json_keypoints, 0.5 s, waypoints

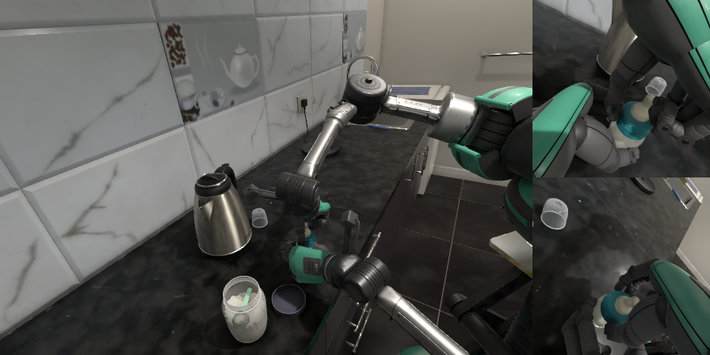R 489 -229 948, 0 1 -100, -47 -88 -1, 45, tips 15 17 125, 24 78 126, 6 76 126, -10 40 66, -21 39 60. L 492 -225 913, -22 -82 -53, -97 26 1, 44, tips 16 -14 124, 24 -74 125, 6 -73 125, -10 -43 56, -22 -42 51. Camera 615 261 1390, -9 -88 -47, -98 15 -11
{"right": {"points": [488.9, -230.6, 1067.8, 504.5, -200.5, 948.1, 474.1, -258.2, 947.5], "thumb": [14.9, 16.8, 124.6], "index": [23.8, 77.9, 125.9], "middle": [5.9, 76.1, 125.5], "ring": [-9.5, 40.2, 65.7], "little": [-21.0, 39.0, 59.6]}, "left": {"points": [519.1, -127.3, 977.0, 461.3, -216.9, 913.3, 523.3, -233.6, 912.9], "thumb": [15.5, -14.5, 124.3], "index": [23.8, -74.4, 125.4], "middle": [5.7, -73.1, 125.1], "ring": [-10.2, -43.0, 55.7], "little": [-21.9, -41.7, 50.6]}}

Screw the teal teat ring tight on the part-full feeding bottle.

{"right": {"points": [488.8, -230.5, 1067.8, 499.8, -209.4, 948.1, 478.8, -249.2, 947.6], "thumb": [16.4, 36.6, 120.8], "index": [22.5, 64.6, 124.1], "middle": [6.2, 65.1, 122.7], "ring": [-9.5, 40.2, 63.7], "little": [-21.0, 38.9, 57.6]}, "left": {"points": [519.0, -127.3, 977.4, 468.2, -218.8, 913.6, 516.1, -231.7, 913.3], "thumb": [17.7, -49.4, 114.4], "index": [21.8, -58.1, 121.3], "middle": [5.7, -57.0, 119.3], "ring": [-10.3, -43.1, 55.3], "little": [-21.3, -41.3, 51.6]}}
